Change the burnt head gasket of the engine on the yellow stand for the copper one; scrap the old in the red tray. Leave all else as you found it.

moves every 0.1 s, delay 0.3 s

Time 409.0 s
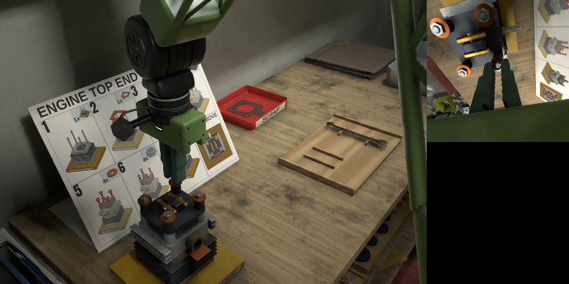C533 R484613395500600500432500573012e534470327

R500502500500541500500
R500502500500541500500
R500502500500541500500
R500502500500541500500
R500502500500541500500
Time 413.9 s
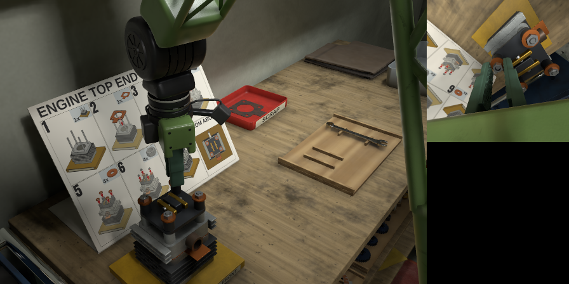C533 R484613395500600500540500408019e534470327

R500500500500460500500
R500500500500460500500
R500500500500460500500
R500500500500460500500
R500500500500459500500
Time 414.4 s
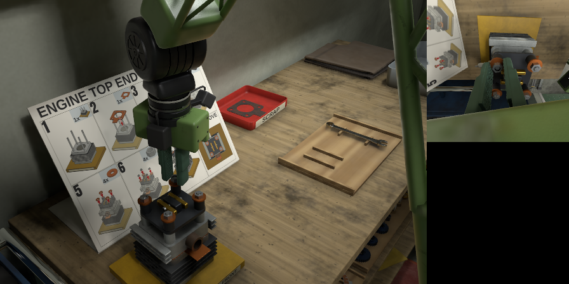C533 R484614395500600500592500462019e534470327

R500500500500459500500
R500500500500460499500
R500500500500460499500
R500500500500460500500
R500500500500460500500
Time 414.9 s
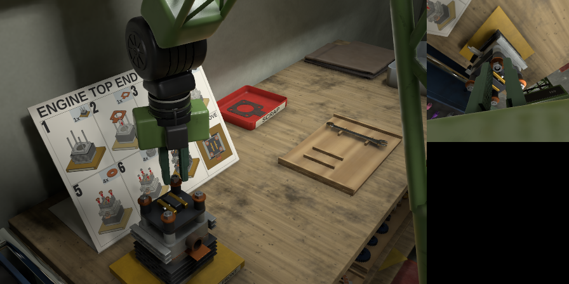C533 R484614394500600500593500537019e534470327

R500500500500460500500
R500500500500460500500
R500500500500460500500
R500500500500460500500
R500500500500459500500
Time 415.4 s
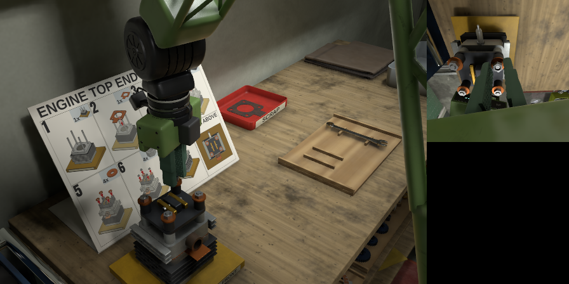C533 R484613395500600500541500591019e534470327

R500500500500459500500
R500500500500460500500
R500500500500460500500
R500500500500460500500
R500500500500460500500
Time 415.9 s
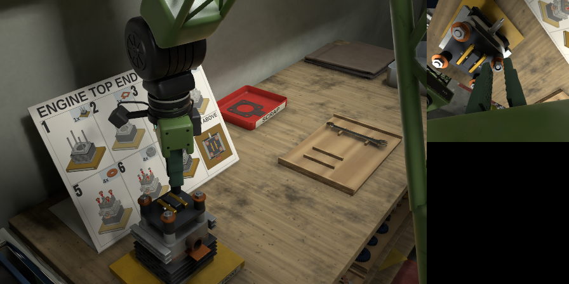C533 R484613394500600500466500594019e534470327

R500500500500460500500
R500500500500462500500
R500500500500466500500
R500500500500478500500
R500500500500491500500
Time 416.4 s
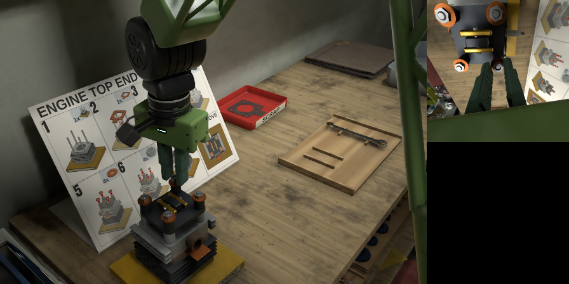C533 R484613394500600500410500544019e534470327

hold
R500500500500500500481
hold
hold
hold
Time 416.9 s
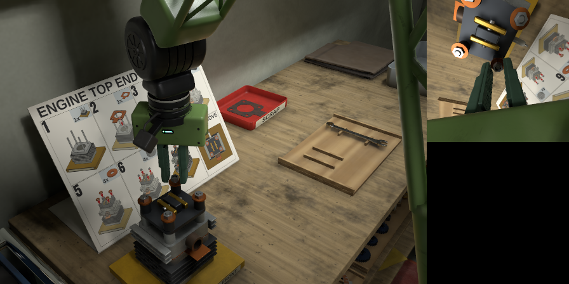C533 R484614395500600500401500511019e534470327

R500500500500502500500
R500500500500514500500
R500500500500530500500
R500500500500538500500
R500500500500540500500
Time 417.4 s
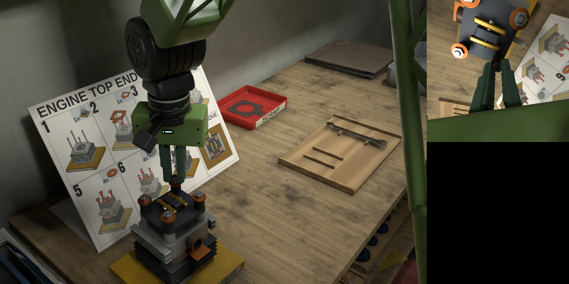C533 R484614395500600500401500512012e534470327

R500500500500540500500
R500500500500540500500
R500500500500541500500
R500500500500541500500
R500500500500540500500
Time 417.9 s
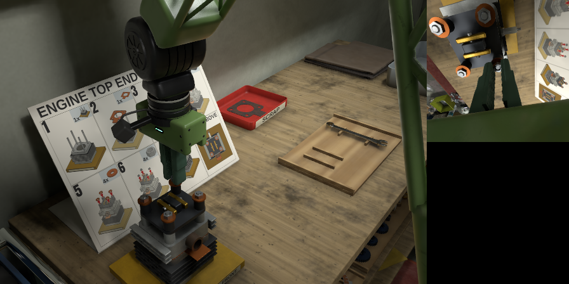C533 R484614395500600500430500572012e534470328

R500500500500540500500
R500500500500540500500
R500500500500540500500
R500500500500540500500
R500500500500540500500
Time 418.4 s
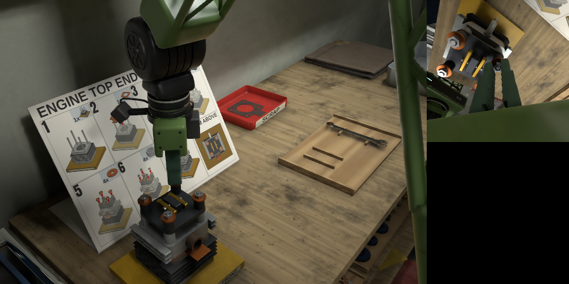C533 R484614395500600500500500600012e534470328

R500500500500541500500
R500500500500541500500
R500500500500540500500
R500500500500540500500
R500500500500540500500
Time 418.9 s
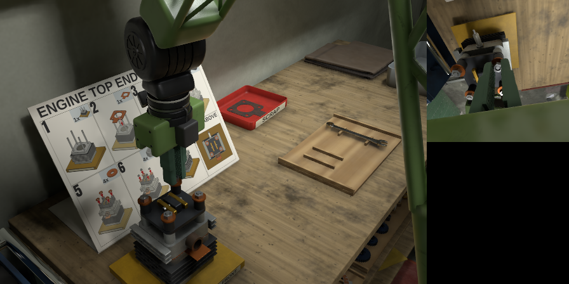C533 R484614395500600500570500572012e534470328

R500500500500540500500
R500500500500540500500
R500500500500540500500
R500500500500540500500
R500500500500541500500
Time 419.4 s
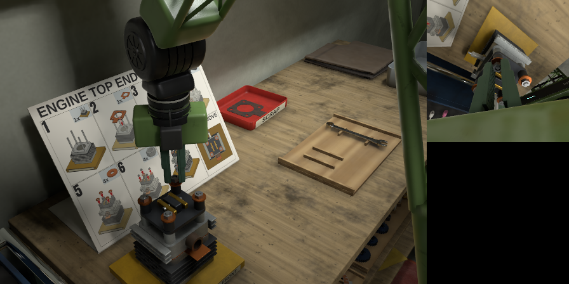C533 R484614395500600500600500504012e534470328

R500500500500541500500
R500500500500540500500
R500500500500540500500
R500500500500540500500
R500500500500540500500
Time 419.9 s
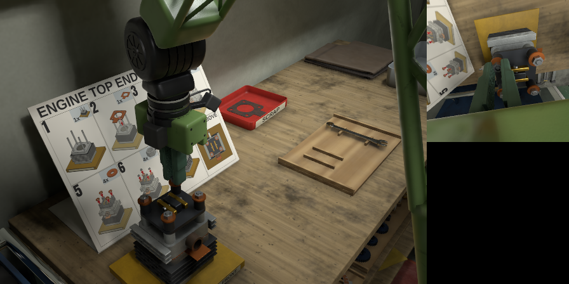C533 R484614395500600500574500433012e534470328

R500500500500540500500
R500500500500540500500
R500500500500541500500
R500500500500541500500
R500500500500540500500
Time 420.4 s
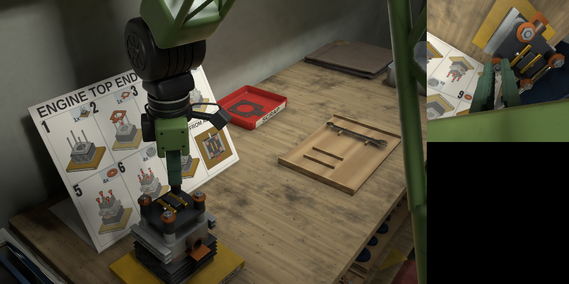C533 R484614395500600500507500400012e534470328

R500500500500532500500
R500500500500516500500
hold
hold
R500500500500500500510
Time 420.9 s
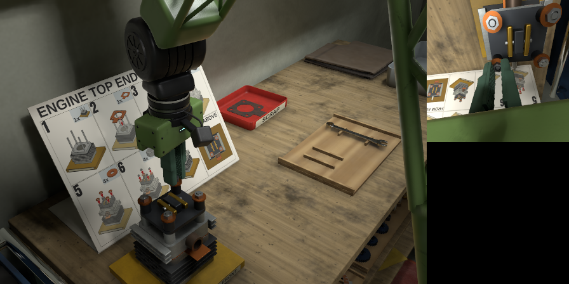C533 R484614395500600500439500421012e534470328

R500500500500500500507
hold
hold
R500500500500498500500
R500500500500485500500
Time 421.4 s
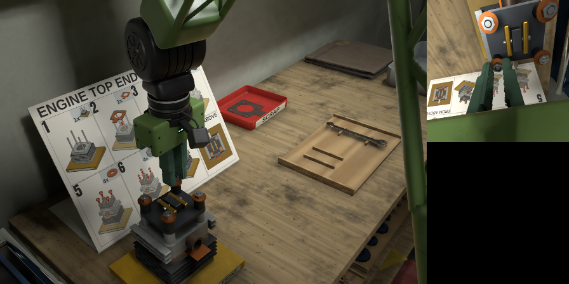C533 R484614395500600500436500423021e534470328

R500500500500469500500
R500500500500461500500
R500500500500460500500
R500500500500460500500
R500500500500460500500
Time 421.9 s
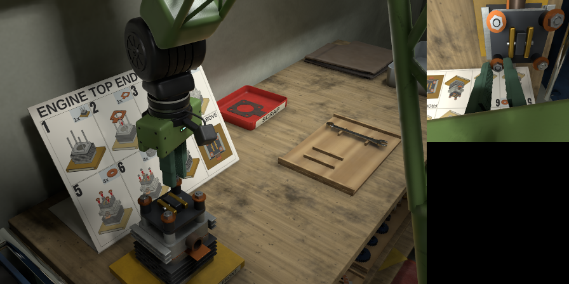C533 R484614395500600500456500410019e534470328

R500500500500460500500
R500500500500459500500
R500500500500459500500
R500500500500460500500
R500500500500460500500
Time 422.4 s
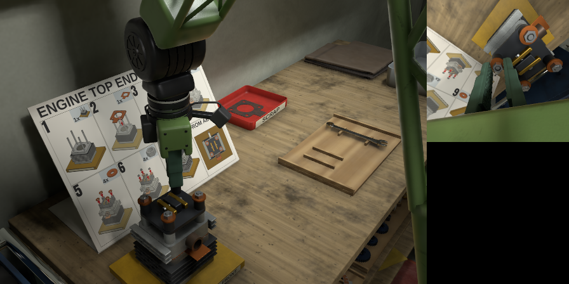C533 R484614395500600500531500405019e534470328

R500500500500460500500
R500500500500460500500
R500500500500460500500
R500500500500460500500
R500500500500460500500
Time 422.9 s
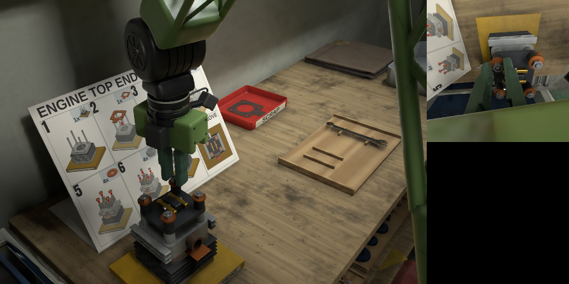C533 R484614395500600500588500453019e534470328

R500500500500460500500
R500500500500459500500
R500500500500459500500
R500500500500460500500
R500500500500460500500
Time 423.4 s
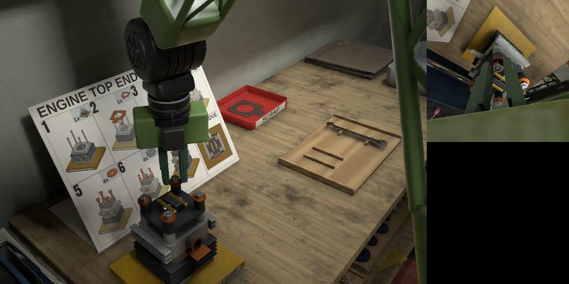C533 R484614394500600500596500527019e534470328

R500500500500460500500
R500500500500460500500
R500500500500460500500
R500500500500460500500
R500500500500460500500
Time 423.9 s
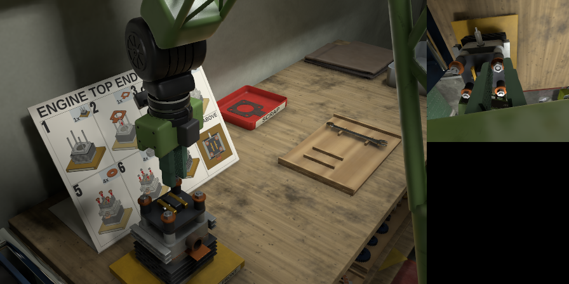C533 R484614394500600500550500587019e534470328

R500500500500459500500
R500500500500459500500
R500500500500460500500
R500500500500460500500
R500500500501460500500
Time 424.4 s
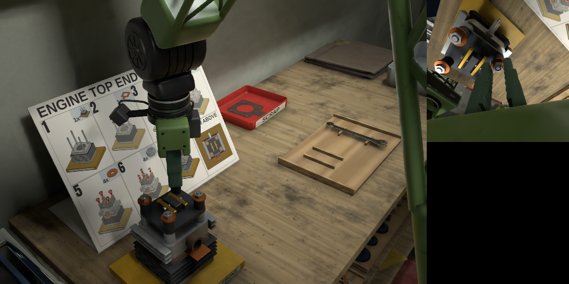C533 R484614394500600500475500597019e534470328

R501500500501460500500
R501500500500461500500
R500500501500464500500
R499500500500474500500
R500500500500488500500
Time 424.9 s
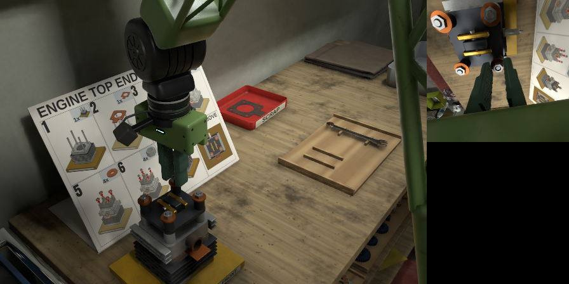C533 R484614394500600500415500553019e534470327

R500500500
hold
R500500500500500500481
hold
R500500500
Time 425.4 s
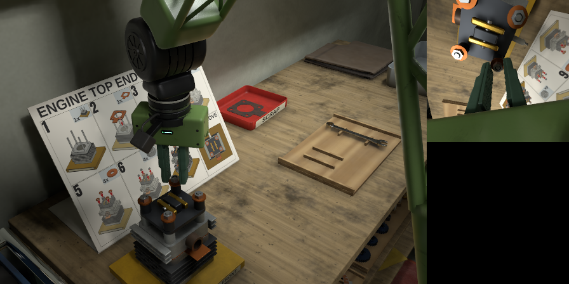C533 R484614395500600500401500516019e534470328

hold
hold
hold
R500500500500509500500
R500500500500526500500
